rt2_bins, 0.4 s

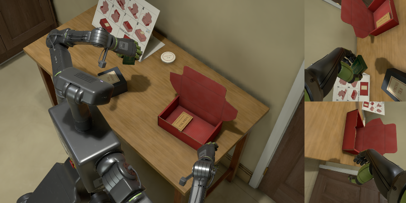R 436 -268 109, 60 -14 -79, 24 97 1, 50, tips 15 14 124, 21 79 125, 4 79 125, -12 80 122, -27 82 109. L 369 297 256, 28 38 -88, -80 60 1, 50, tips 15 -14 125, 21 -78 125, 4 -78 126, -13 -71 122, -27 -73 109. Base. Camera -154 -780 1497, 31 52 -80, 85 -52 -1

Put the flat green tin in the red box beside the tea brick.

0 128 128 128 128 128 128 124 128 128 128 128 128 128 128 128 128 128 128 128 128 128 128 144 53 122 126 128 101 163 128 128 128 128 128 128 128 128 128 128 128 128 128 128 128 128 128 128
